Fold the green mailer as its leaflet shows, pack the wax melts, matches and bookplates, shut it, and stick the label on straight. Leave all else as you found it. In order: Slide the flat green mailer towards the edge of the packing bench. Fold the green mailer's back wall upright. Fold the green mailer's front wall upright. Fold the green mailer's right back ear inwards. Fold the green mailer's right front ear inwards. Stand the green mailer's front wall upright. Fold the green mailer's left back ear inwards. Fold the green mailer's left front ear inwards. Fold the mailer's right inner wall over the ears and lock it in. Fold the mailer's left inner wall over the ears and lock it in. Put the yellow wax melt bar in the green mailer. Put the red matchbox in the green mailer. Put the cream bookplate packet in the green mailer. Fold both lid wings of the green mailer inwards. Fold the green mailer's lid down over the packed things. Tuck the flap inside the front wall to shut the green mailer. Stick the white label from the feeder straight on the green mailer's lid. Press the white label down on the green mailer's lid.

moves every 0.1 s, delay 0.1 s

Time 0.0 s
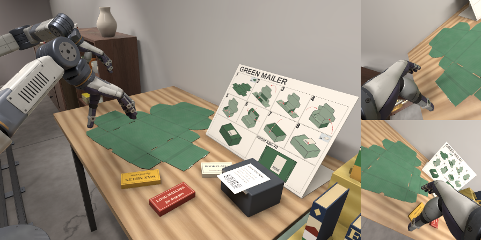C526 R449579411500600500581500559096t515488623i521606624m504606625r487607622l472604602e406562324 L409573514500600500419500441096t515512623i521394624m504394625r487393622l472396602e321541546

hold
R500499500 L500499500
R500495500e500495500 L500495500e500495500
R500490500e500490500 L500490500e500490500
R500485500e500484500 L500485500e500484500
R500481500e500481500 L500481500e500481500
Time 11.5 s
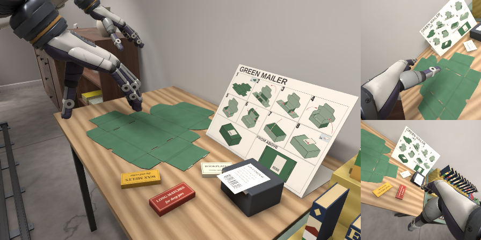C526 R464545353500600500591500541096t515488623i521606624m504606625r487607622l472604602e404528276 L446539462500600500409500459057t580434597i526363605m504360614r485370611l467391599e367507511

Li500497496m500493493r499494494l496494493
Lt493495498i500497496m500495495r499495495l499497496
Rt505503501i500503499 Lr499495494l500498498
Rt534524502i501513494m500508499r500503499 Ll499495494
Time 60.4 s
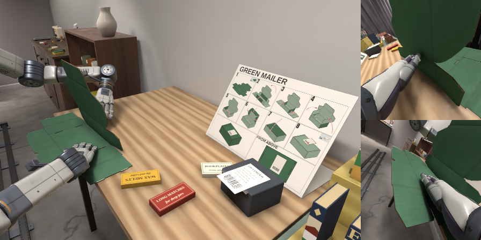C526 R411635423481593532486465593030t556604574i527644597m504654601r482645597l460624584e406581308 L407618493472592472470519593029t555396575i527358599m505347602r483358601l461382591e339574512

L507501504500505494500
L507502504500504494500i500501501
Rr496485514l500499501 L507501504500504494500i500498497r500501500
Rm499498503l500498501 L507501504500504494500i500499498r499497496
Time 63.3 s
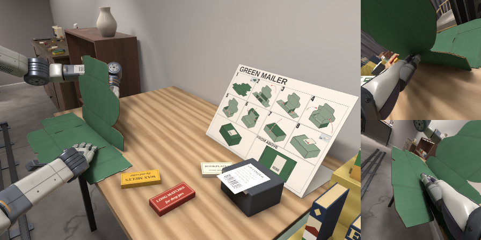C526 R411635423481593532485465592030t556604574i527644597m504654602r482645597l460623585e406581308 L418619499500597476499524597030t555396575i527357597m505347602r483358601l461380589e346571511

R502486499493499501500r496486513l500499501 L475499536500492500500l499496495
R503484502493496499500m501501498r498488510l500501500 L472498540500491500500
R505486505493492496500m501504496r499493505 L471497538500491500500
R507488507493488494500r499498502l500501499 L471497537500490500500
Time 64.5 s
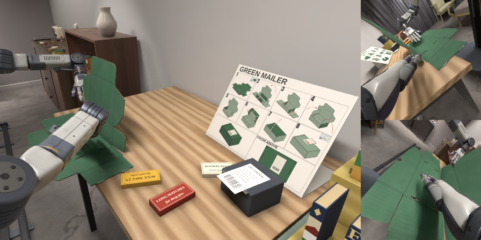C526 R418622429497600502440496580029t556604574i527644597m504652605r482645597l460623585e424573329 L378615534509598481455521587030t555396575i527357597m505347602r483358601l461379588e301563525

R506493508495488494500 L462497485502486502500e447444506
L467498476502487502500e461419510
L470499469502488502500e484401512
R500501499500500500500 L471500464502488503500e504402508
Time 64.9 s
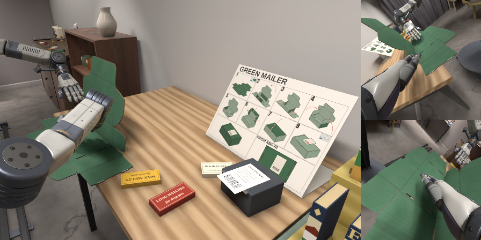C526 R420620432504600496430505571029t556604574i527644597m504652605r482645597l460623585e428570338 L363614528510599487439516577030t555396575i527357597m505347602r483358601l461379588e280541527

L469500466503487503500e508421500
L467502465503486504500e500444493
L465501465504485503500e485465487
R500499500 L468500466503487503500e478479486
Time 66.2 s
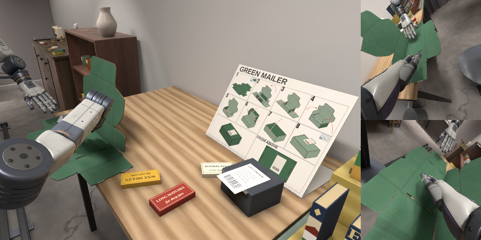C526 R420620432504600497430505571029t556604574i527644597m504652605r482645597l460623585e428570338 L340614501505600497415506552030t555396575i527357597m505347602r483358601l461379588e271501522

Ll500498497
Lr500501500l499496495
Lr500497496
L499500500
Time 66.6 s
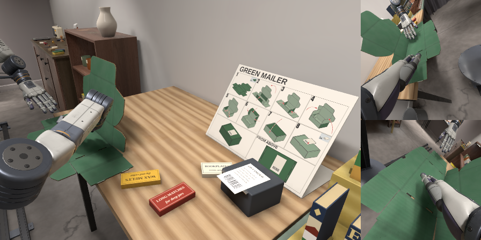C526 R420620432504600497430505571029t556604574i527644597m504652605r482645597l460623585e428570338 L340614501505600497415506552030t555396575i527357597m505347602r483360603l461380589e271501522

hold
hold
hold
hold
R500500498 L502500500500501501500 B500500502
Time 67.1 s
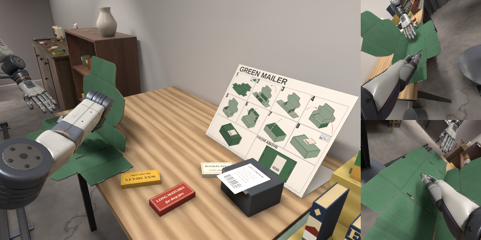C526 R420620432504600497430505571029t556604574i527644597m504652605r482645597l460623585e428570338 L339614501505600497415506552030t555396575i527357597m505347602r483358601l461380588e271501522

R501500496500501500500 L504500499 B500500505
R502500494500502500500 L507500499500502500500 B500500509
R504500492500503500500e501496490 L509500498500502500500 B500500512
R504500489500503500500 L511500498500503500500 B500500514
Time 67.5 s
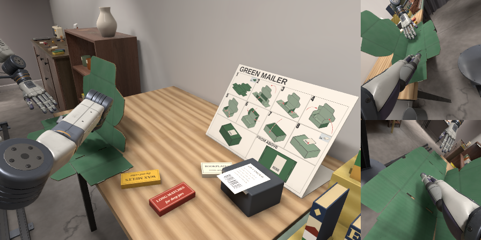C526 R420620432504600497430505571029t556604574i527644597m504652605r482645597l460623585e428570338 L339614501504600497415505553030t555396575i527357597m505347602r483358601l461380588e271501522

R505500487500503500500 L513500497500503500500 B500500516
R505501486500504500500 L515500497500504500500 B500500519
R506500485500504500500 L517500496500504500500 B500500521
R505500484500504500500 L518500496500505500500 B500500522
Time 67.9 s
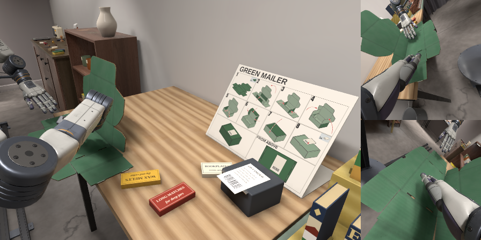C526 R421620431504600497430505571029t556604574i527644597m504652605r482645597l460623585e431569337 L339614501504600497415505553030t555396575i527357597m505347602r483358601l461379588e269503523

R506500483500505500500 L518500496500505499500 B500500523
R506500482500505500500 L518500496500505500500 B500500524
R507500482500505500500 L519500496500505500500 B500500525
R506500482500505500500 L519500496500505500500 B500500525
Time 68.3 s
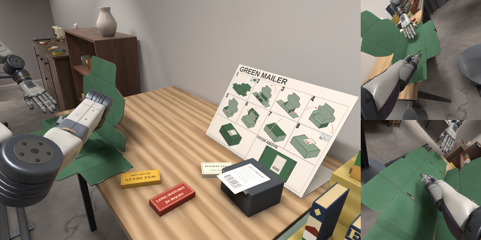C526 R420620431504600497430505571029t556604574i527644597m504652605r482645597l460623585e433568337 L339614501504600497415505553030t555396575i527357597m505347602r483358601l460379588e266505523

R506500483500505500500 L519500496500504499500 B500500524
R506500484500505500500 L518500496500504500500r500501500e514506508 B500500522
R506500485500504500500 L516500496500504500500r499497496e515504508 B500500520
R506501486500504500500 L515500497500504500500e516502508 B500500519
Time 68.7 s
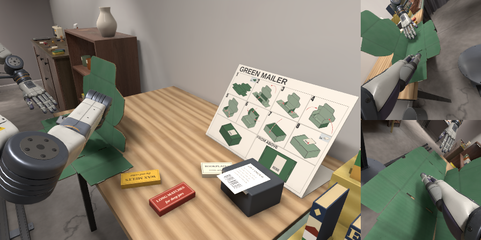C526 R420620431504600497430505571029t556604574i527644597m504652605r482645597l460623585e436566337 L339614501504600497415505552030t555396575i527357597m505347602r483360603l460379588e262509522

R505500488500503500500 L514500497500504499500 B500500517
R503500489500503500500 L511500498500503500500 B500500515
R503500491 L509500498500502500500r500497496 B500500512
R502500494500502500500 L507500499500502500500 B500500509
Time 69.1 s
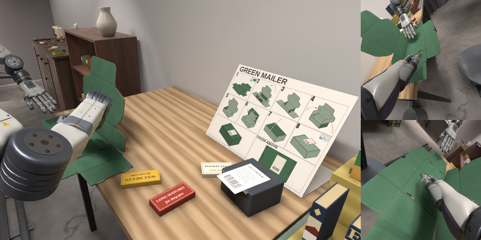C526 R420620431504600497430505571029t556604574i527644597m504652605r482645597l460623585e438564337 L339614501504600497415505553030t555396575i527357597m505347602r482358601l460379588e261509523

R502500496 L505500499l500501500 B500500506
hold
Ll500498497
hold
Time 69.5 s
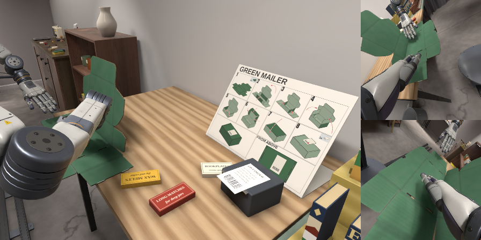C526 R420620432504600497430505571029t556604574i527644597m504652605r482645597l460623585e439563337 L339614501504600497415505553030t555396575i527357597m505347602r483358601l461382591e261510523

hold
R500498500 L500498500
R500492500e500492500 L500492500l499497496e500492500
R500483500e500483500 L500483500e500483500
R500476500e500477500 L500476500e500476500
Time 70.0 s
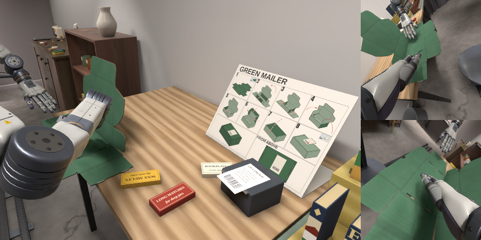C526 R420619432504600497430505571029t556604574i527644597m504652605r482645597l460623585e439563337 L339613501504600497415505552030t555396575i527357597m505347602r483358601l461380589e261509522

R500475500e500477500 L500475500e499476499
R500478500e500478500 L500477500e500478500
R500484500e499481500 L500484500e501482501
L500493500
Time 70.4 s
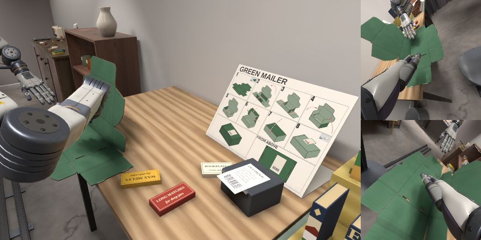C526 R420609432504600497430505571029t556604574i527644597m504652605r482645597l460623585e439553337 L339603501504600497415505553030t555396575i527357597m505347602r483358601l461379588e261499522

hold
hold
hold
hold
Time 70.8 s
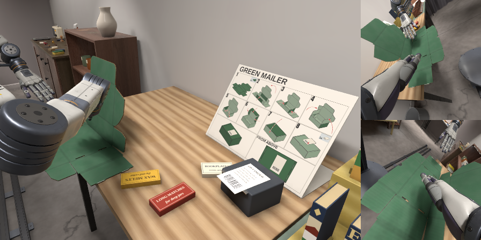C526 R420608432504600497430505571029t556604574i527644597m504652605r482645597l460623585e439551337 L339601501504600497415505552030t555396575i527357597m505347602r483358601l461379588e261497523

hold
hold
L497501499
L494504496499500501500
L490506492498500502500e493506498
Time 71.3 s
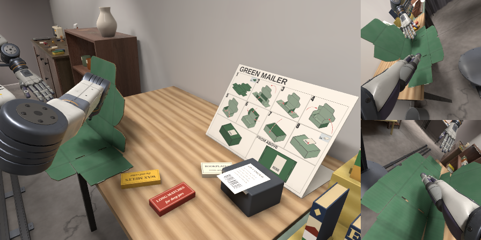C526 R420607432504600497430505571029t556604574i527644597m504652605r482645597l460623585e439551337 L339602501504600497415505553030t555396575i527357597m505347602r483358601l461379588e261497522

L486509489498500503500e489512496
L482511487498500503500e485514494
L479514484497501504500l500501501e485515494
R500499500 L477516480496501505500l500498497e483518493
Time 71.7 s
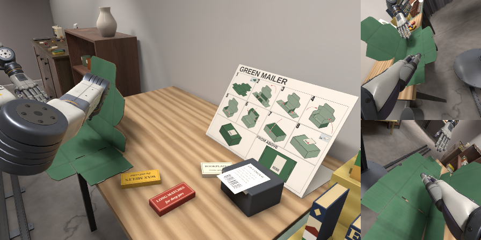C526 R420607431504600497430505571029t556604574i527644597m504652605r482645597l460623585e439551337 L333605496500600494415503553030t555396575i527357597m505347602r483358601l461379588e257501521

L475518476496500506500e480522490
L474518473497500506500e478523488
L474519471497500506500e478524486
L475520469497500506500e478526484
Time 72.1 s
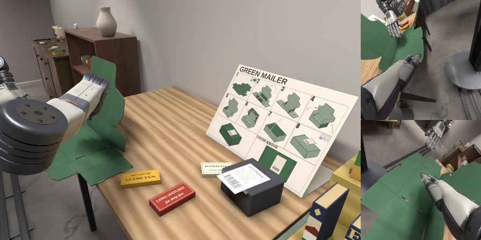C526 R420607432504600497430505571029t556604574i527644597m504652605r482645597l460623585e439551337 L322613486492599489415499553030t555396575i527357597m505347602r483358601l461379588e249509517

L477520466498499506500l499498497e478529481
L480519465499499505500e479529480
L484518465500498504500e481530478
L488518464500498504500e482533476
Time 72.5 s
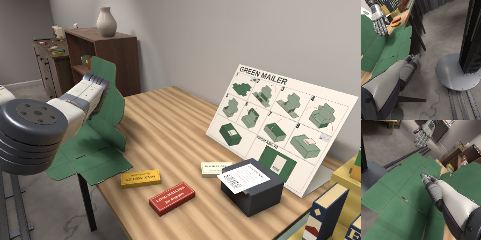C526 R420607432504600497430505571029t556604574i527644597m504652605r482645597l460623585e439551337 L313621473485598486415494552030t555396575i527357597m505347602r483358601l461380588e240520510

L493515465501497503500e484533474
L498513466502496502500e486532473
L502511468503494501500e488530473
L507509470503493500500e490530472
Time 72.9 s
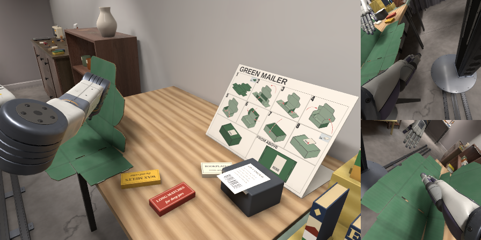C526 R420607432504600497430505571029t556604574i527644597m504652605r482645597l460623585e439551337 L311627458481597487413490547030t555396575i527357597m505347602r483358601l461380588e233533500

L510506472504493499500e492528473
L514502475504492498500e495526473
L517500478504492497500e496525474
L518498481504491496500e498523475
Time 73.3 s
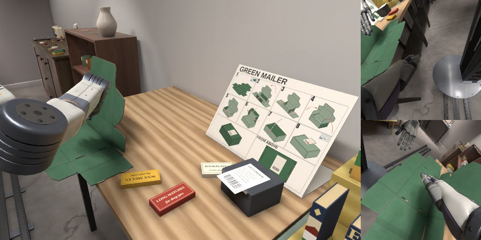C526 R420607431504600497430505571029t556604574i527644597m504652605r482645597l460623585e439551337 L315629448484598490408489537030t555396575i527357597m505347602r483358601l461380588e230545488

L518497484503491496500e499520477
L518495487503491496500e500517479
L517495490503492496500e501515481
L514495492502494496500e501512485
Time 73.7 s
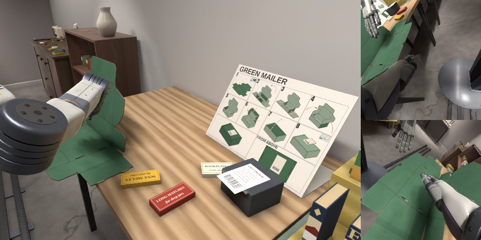C526 R420607431504600497430505571029t556604574i527644597m504652605r482645597l460623585e439551337 L323627441490599493403492525030t555396575i527357597m505347602r483358601l461379588e230554479

L512495494502495497500e501510488
L509496495501496497500e501507491
L506497497501497498500e500504494
Lr500501500e500501497
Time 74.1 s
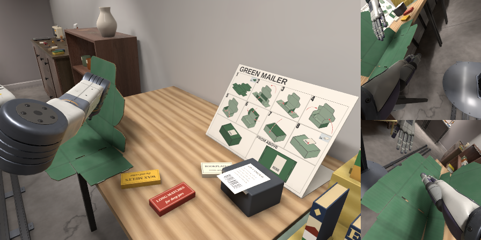C526 R420607431504600497430505571029t556604574i527644597m504652605r482645597l460623585e439551337 L328626439495600495402496518030t555396575i527357597m505347602r483358601l461379588e230558473

Lr500497496
hold
hold
R502520499 L505511499
R504538498 L509522497
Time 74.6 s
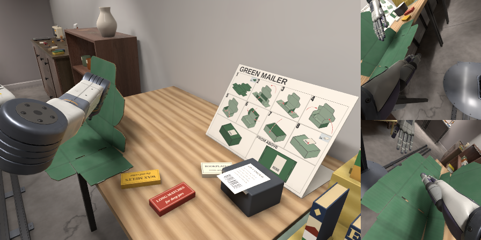C526 R420607431504600497430505571029t556604574i527644597m504652605r482645597l460623585e439551337 L328625439495600495402496517030t555396575i527357597m505347602r483358602l461379588e230558473

R504544497 L512529496
R503536499500501500500 L513528496
R501528500 L515524498
R500521500500500500500 L517518499
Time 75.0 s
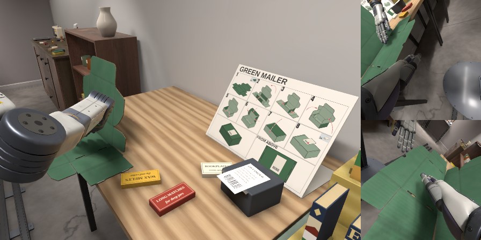C526 R422622431504600497430505571029t556604574i527644597m504652605r482645597l460623585e436556338 L332635438495600495402496517030t555396575i527357597m505347602r483358601l460379588e235565469

R500513499m500500499 L521511501
Rm500495505 L523504502l500501500
Ri500497503m500495506 L517494503500501499500
Rm501494506 L508484502501502498500l500498497
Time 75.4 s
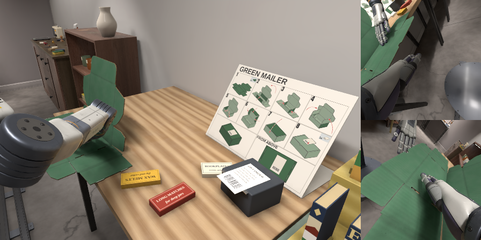C526 R422627431502600499430502572031t556604574i527644597m504656598r482645597l460623585e434558338 L340641438495600495402496517030t555396575i527357597m505347602r483358601l461380588e242573467

Ri500498502m501494506 L501478502502503498500l499496495
Ri500501498m501494506 L500475502503503497500
R501506498i500501498m501493506 L502474505503504496500l499496495
L505475508504504496500l499496494
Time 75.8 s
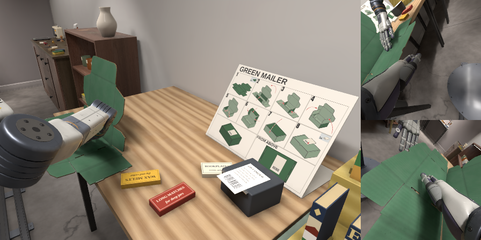C526 R422627431502600500430501572030t556604574i527643597m504656599r482645597l460623585e434558338 L342633439498600498402498520030t555396575i527357597m505347602r483358601l461381590e241572469

Ri500500501m502494504 L509477512505505495500l498495493
Ri500499501m503493506 L512479514505504494500
Ri500498502m504491509 L515482515504504493500l498495492
Ri501496504m504493509r501499501 L518486517504504493500r500501500l498495492
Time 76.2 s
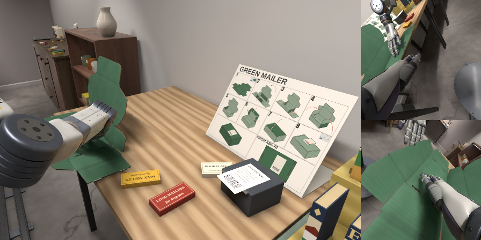C526 R422627432502600500431501572032t556604574i526646595m502657595r482646596l460623585e434558338 L344624443504600503404503526030t555396575i527357597m505347602r483358601l461380589e241570474

Ri501495505m504493509 L519490517504503493500r499497496l498495492
Ri501499501m505493509 L521492518503502493500l498495491
Ri501500499m505493509r501499500 L521495517502501494500l497494490
Ri501500498m506493509r501500500 L519498516501501495500l497494489
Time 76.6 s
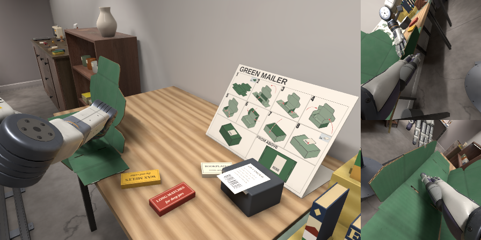C526 R422627432502600500431502572030t556604574i526643598m502655598r482645598l460623585e434558338 L351620449513599507405510530030t555396575i527357597m505347602r483359602l462379589e245570480

Ri501500498 L512499510r500497496l497496492
Ri501500498m506491510 L503499503500500499500l497496493
Ri501500498m507493508 L492498493500499502500l496497495
Ri501500497m507492508 L484497486499499504500l496497496
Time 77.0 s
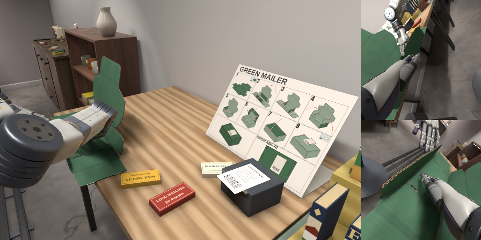C526 R422627432502600500431501573030t556604574i527643598m502656599r482644598l460623585e434558338 L356620453516598508406513532030t555396575i527357597m505347602r483358601l461377581e247570482

Ri501501496m507492509 L483495484497498503500l497498498
Ri501499498m508492509 L487493486494497501500
Ri500501498 L495489491490496499500l499498499
Ri500501500 L502484495487494498500r499496495l501501504
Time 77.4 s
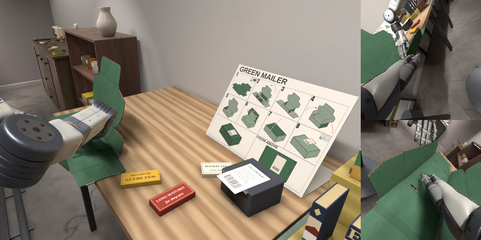C526 R422627432502600500431502573031t556604574i528643595m504656598r483645597l460623585e434558338 L350618447513599505405511529030t555396575i527357597m505347602r483359602l458374578e243569479

Ri499501501m506490511 L509481499484492497500r499495494l502502505
Ri499500502m506489512r499500500 L513481502482491496500r498494492l502502504
Ri499499502 L515483503483490498500r498495493l502503504
Rm506488513r498500500 L515487503484489501500r499500500
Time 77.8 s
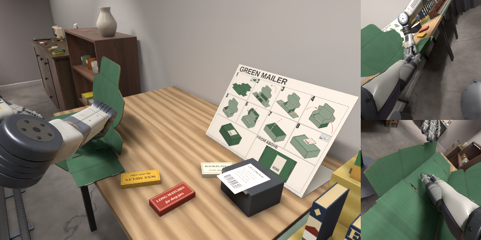C526 R422627432502600500431502572032t556604574i527645595m505656598r484645597l460623585e434558338 L352611445517597485403520516030t555396575i527357597m505347602r483357601l459375582e242566481

Ri500499501 L515489502485487503500r500501500
Rm505487514r498499501 L515490501486486505500
Rm504486514 L515491500487485505500r500501500
Rm504485515 L516491501487484505500r500495494
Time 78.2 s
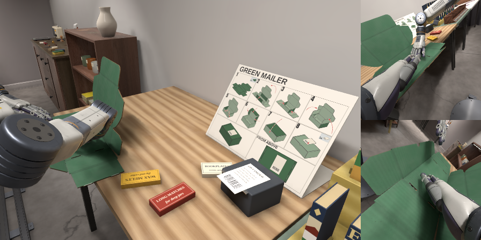C526 R422627432502600500431501572031t556604574i527644596m506656599r482645597l460623585e434558338 L358606446518593468402518495030t555396575i527357597m505347602r483360603l460377585e245571478

Rm503485515 L516492501487484505500
Rm503485515 L516492501488485505500
L514493500490487504500
Rm502484515 L511495500493490503500r500501500
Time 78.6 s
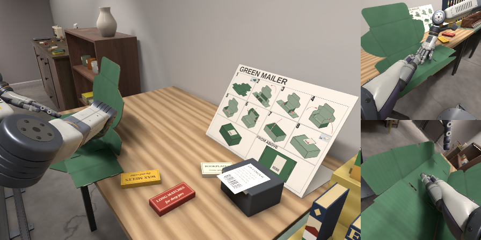C526 R422627432502600500431501572030t556604574i527643597m506655600r482644598l460623585e434558338 L364602445520587456405508471030t555396575i527357597m505347602r483358601l460377585e251579469

Rm502484516r501500500 L509496500494492502500
L508497500494493502500
Rm501483516 L505498500496495501500r499495494
hold
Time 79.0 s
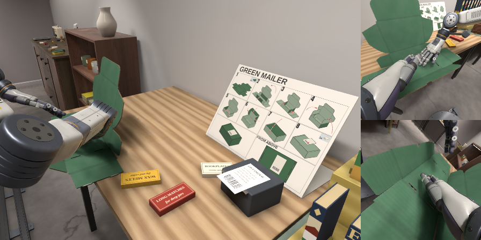C526 R422626432502600500431501572030t556604574i527643597m506655601r482644598l460623585e434558338 L368600445524583450409501459030t555396575i527357597m505347602r483361605l460377585e255583463

Rm501484515 L501500500
Rm501483516
L501500500
hold
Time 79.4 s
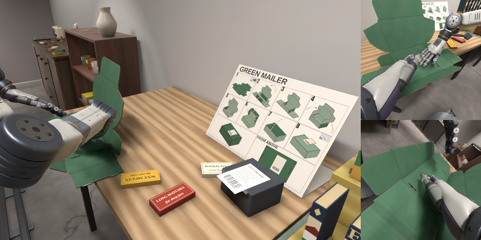C526 R421626432501600501430500572030t556604574i527643597m505654601r483644598l460623585e434558338 L369600445524583449410500457030t555396575i527357597m505347602r483358602l460377585e255584462

Rm501483516 Lt501500500i499500500r500496495
Lt511507504i499504505m500502502
Rm500482516 Lt523532520i497516516m500513511r501502502l501501502
Lt514562538i496525521m499530519r503515512l503506508
Lt481586545i495532521m499532517r504524517l507512513
